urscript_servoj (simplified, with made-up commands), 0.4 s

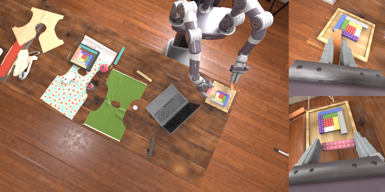R joints -23 38 47 52 -93 -37 -121, 551 162 938, 25 75 -61, 95 -32 0, 82. L joints 36 -7 81 94 140 47 9, 438 336 935, 84 3 -54, 4 -100 0, 20. Torso joints 723. Base. Camera 868 -282 2226, -14 -3 -99, -19 98 -1
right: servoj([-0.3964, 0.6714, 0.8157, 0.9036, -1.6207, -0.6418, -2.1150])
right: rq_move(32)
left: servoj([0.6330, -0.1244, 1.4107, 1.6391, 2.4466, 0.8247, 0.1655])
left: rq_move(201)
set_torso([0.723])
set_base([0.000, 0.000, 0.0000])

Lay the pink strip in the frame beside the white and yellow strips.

right: servoj([-0.5008, 0.8459, 0.7138, 0.7912, -1.6394, -0.6143, -2.0480])
right: rq_move(59)
left: servoj([0.6329, -0.1247, 1.4108, 1.6398, 2.4454, 0.8257, 0.1658])
left: rq_move(255)
